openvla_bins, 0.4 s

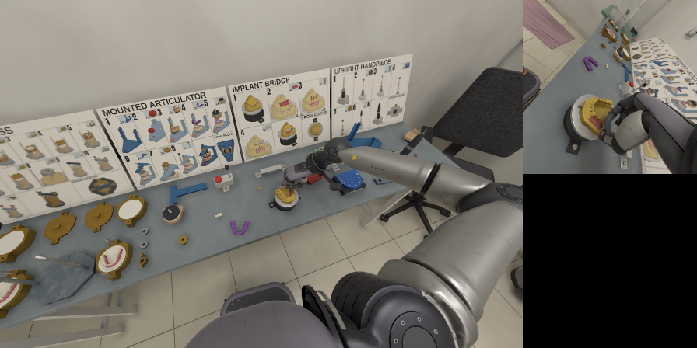R 107 47 633, 0 58 81, -100 -3 2, 0, tips 14 34 90, 16 43 92, 5 37 59, -8 34 53. Base. Head -14 54. Camera 616, 0 -59 -81

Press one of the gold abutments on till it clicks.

128 133 135 128 128 128 0 128 128 128 129 127 128 128 128 127 128 129 126 128 128 128 128 128
